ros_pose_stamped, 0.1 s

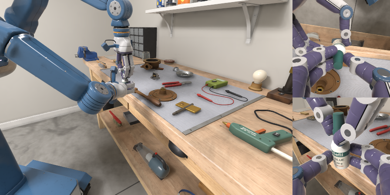R 655 157 79, 0 98 -20, 100 0 0, 21, tips 0 -19 145, 12 19 146, -12 19 146. L 652 165 125, -2 4 -100, -77 63 4, 7, tips 0 10 145, 12 -14 147, -12 -13 147. Camera 878 -405 305, -20 88 -43, 97 23 0
right_pose: {position: {x: 0.6554, y: 0.1571, z: 0.0788}, orientation: {x: -0.549, y: -0.546, z: -0.447, w: 0.447}}
right_gripper: {position: 0.0213}
right_thumb: {thumb_x: 0.0000, thumb_y: -0.0194, thumb_z: 0.1451}
right_index: {index_x: 0.0115, index_y: 0.0188, index_z: 0.1458}
right_middle: {middle_x: -0.0115, middle_y: 0.0192, middle_z: 0.1462}
left_pose: {position: {x: 0.6523, y: 0.1654, z: 0.1250}, orientation: {x: -0.428, y: 0.903, z: 0.023, w: 0.002}}
left_gripper: {position: 0.0067}
left_thumb: {thumb_x: 0.0000, thumb_y: 0.0103, thumb_z: 0.1452}
left_index: {index_x: 0.0115, index_y: -0.0139, index_z: 0.1469}
left_middle: {middle_x: -0.0115, middle_y: -0.0131, middle_z: 0.1465}

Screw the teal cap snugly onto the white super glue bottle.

right_pose: {position: {x: 0.6553, y: 0.1569, z: 0.0785}, orientation: {x: -0.549, y: -0.546, z: -0.447, w: 0.448}}
right_gripper: {position: 0.0067}
right_thumb: {thumb_x: 0.0000, thumb_y: -0.0047, thumb_z: 0.1388}
right_index: {index_x: 0.0115, index_y: 0.0065, index_z: 0.1420}
right_middle: {middle_x: -0.0115, middle_y: 0.0085, middle_z: 0.1425}
left_pose: {position: {x: 0.6538, y: 0.1669, z: 0.1250}, orientation: {x: -0.282, y: 0.959, z: 0.026, w: -0.001}}
left_gripper: {position: 0.0000}
left_thumb: {thumb_x: 0.0000, thumb_y: 0.0027, thumb_z: 0.1420}
left_index: {index_x: 0.0115, index_y: -0.0079, index_z: 0.1449}
left_middle: {middle_x: -0.0115, middle_y: -0.0072, middle_z: 0.1444}
